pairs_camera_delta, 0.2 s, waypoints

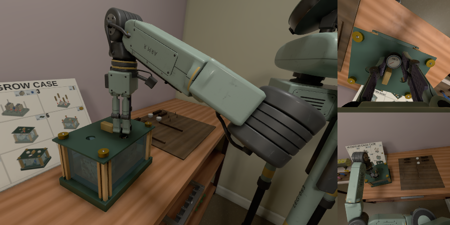R -127 30 453, -10 93 35, -8 34 -94, 37. Base. Camera 395, 11 -93 -34

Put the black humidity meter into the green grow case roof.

position x=-2 y=+6 z=+2 rotation rx=-0.4 ry=-0.2 rz=+0.6 grip=-9 | base forward=+0 left=+0 turn_left=+0.0
